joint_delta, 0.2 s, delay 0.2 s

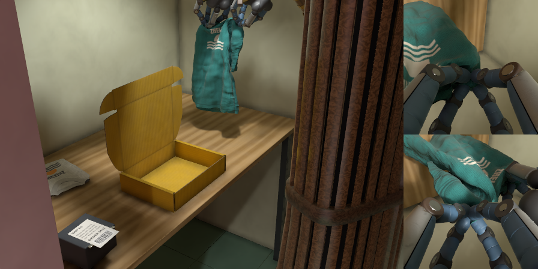R joints 37 34 -74 142 12 -115 74, 581 -54 479, 63 10 -77, 74 -39 55, 4, tips 0 -13 175, 8 -2 172, 0 11 174, -12 1 175. L joints 28 85 -96 114 51 -88 -22, 716 18 459, 53 5 -85, 28 93 23, 8, tips 0 14 175, 13 1 175, 0 -14 175, -14 1 175. Torso joints 595. Base. Camera -875 864 829, 80 -41 -43, -46 -89 -1

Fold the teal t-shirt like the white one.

R555490489510506503465496t500518488i479502484m501474481r529499479 L463497501465509509502492t500484490i472499479m500527480r527499480
